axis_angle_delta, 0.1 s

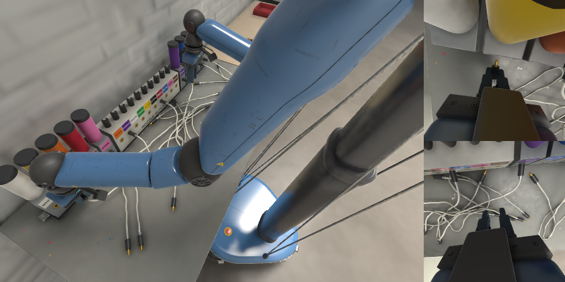R 496 -152 995, 8 0 -100, 14 -99 1, 24. L 528 434 905, 24 1 -97, 4 -100 0, 14. Base. Camera 99 460 1507, 25 -55 -80, -88 -47 5

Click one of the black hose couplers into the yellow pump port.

left position: 0.6 0.1 0.3; rotation: 0.00 1.00 0.00 6.4; gripper: 0.0
base: 0.0 0.0 0.0
